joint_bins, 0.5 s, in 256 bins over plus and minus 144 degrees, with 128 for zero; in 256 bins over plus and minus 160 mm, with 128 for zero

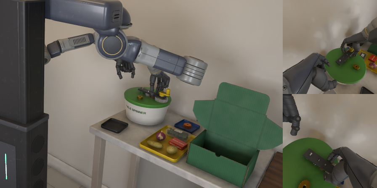R joints 59 75 -100 100 39 -66 67, 533 -264 975, 0 0 -100, 97 -24 0, 42, tips 15 18 124, 24 75 125, 6 74 126, -10 41 65, -22 40 59. L joints 7 54 -50 65 67 -64 7, 550 -97 1013, -32 -41 -85, -78 62 0, 32, tips 15 -14 124, 15 -79 125, 6 -44 74, -10 -40 66, -21 -39 59. Torso joints 668. Base. Camera -841 -644 1518, 88 29 -37, 36 -93 12

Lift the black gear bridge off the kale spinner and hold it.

128 127 127 128 127 129 128 74 128 132 128 128 126 128 128 124 128 128 128 128 128 128 128 128 128 128 128 128 128 128 85 128 128 128 128 128 128 128 128 128 128 128 128 128 128 128 128 128 128 128
